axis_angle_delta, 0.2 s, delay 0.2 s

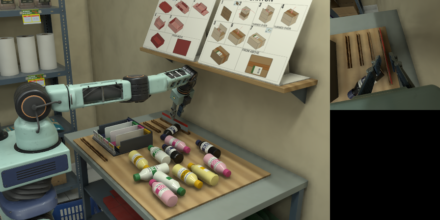R 761 232 88, 14 51 -85, 98 1 17, 30. Base. Camera -231 -1136 726, 53 78 -34, 83 -56 -1

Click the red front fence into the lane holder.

position: 0.0 -0.1 -1.5; rotation: -0.17 0.25 -0.95 0.7
base: 0.0 0.0 0.0
